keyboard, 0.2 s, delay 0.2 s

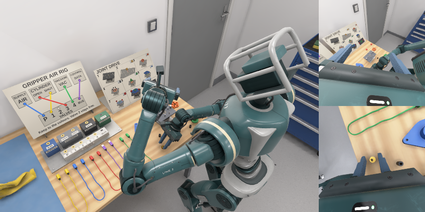R 41 984 668, -46 84 -29, -53 0 85, 34. L 25 533 639, 16 43 89, 94 21 -27, 110. Base. Camera 1818, 1 71 70, 100 -2 0

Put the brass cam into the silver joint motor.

R> f3
